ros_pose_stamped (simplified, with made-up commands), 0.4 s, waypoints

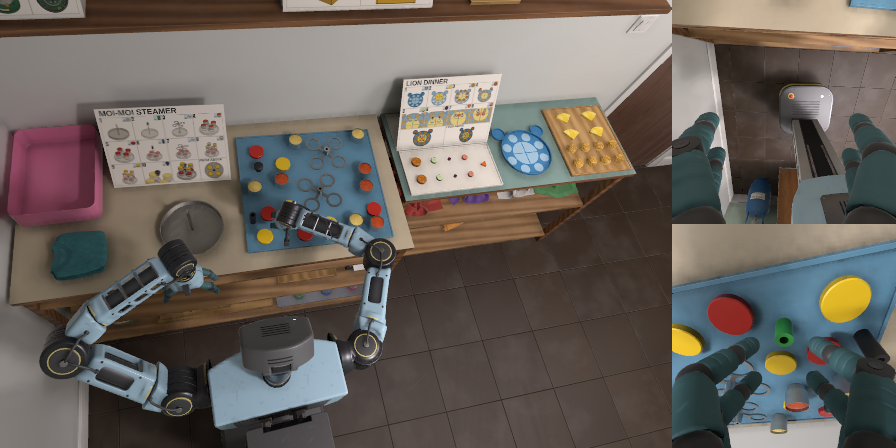R 591 -147 97, 32 -8 -94, 24 97 0, 43, tips 19 -29 131, 19 30 131, -19 30 131, -19 -30 131. L 328 180 348, 0 0 -100, 0 -100 0, 112, tips 19 66 131, 19 -66 131, -19 -66 131, -19 66 131. Base. Camera -106 61 1607, 39 -22 -89, -24 -96 14
right_pose: {position: {x: 0.5909, y: -0.1471, z: 0.0975}, orientation: {x: 0.118, y: 0.979, z: -0.019, w: 0.167}}
right_gripper: {position: 0.0428}
right_thumb: {thumb_x: 0.0186, thumb_y: -0.0293, thumb_z: 0.1311}
right_index: {index_x: 0.0186, index_y: 0.0297, index_z: 0.1312}
right_middle: {middle_x: -0.0186, middle_y: 0.0297, middle_z: 0.1312}
right_ring: {ring_x: -0.0186, ring_y: -0.0297, ring_z: 0.1312}
left_pose: {position: {x: 0.3276, y: 0.1798, z: 0.3477}, orientation: {x: 1.000, y: 0.000, z: -0.001, w: 0.000}}
left_gripper: {position: 0.1117}
left_thumb: {thumb_x: 0.0186, thumb_y: 0.0661, thumb_z: 0.1310}
left_index: {index_x: 0.0186, index_y: -0.0661, index_z: 0.1311}
left_middle: {middle_x: -0.0186, middle_y: -0.0661, middle_z: 0.1311}
left_ring: {ring_x: -0.0186, ring_y: 0.0661, ring_z: 0.1310}
base: {forward: 0.0000, left: 0.0000, turn_left: 0.000}

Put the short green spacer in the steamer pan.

right_pose: {position: {x: 0.5895, y: -0.1465, z: 0.0359}, orientation: {x: 0.117, y: 0.979, z: -0.020, w: 0.167}}
right_gripper: {position: 0.0430}
right_thumb: {thumb_x: 0.0186, thumb_y: -0.0292, thumb_z: 0.1311}
right_index: {index_x: 0.0186, index_y: 0.0295, index_z: 0.1315}
right_middle: {middle_x: -0.0186, middle_y: 0.0295, middle_z: 0.1315}
right_ring: {ring_x: -0.0186, ring_y: -0.0295, ring_z: 0.1315}
left_pose: {position: {x: 0.3278, y: 0.1798, z: 0.3476}, orientation: {x: 1.000, y: 0.000, z: 0.000, w: 0.000}}
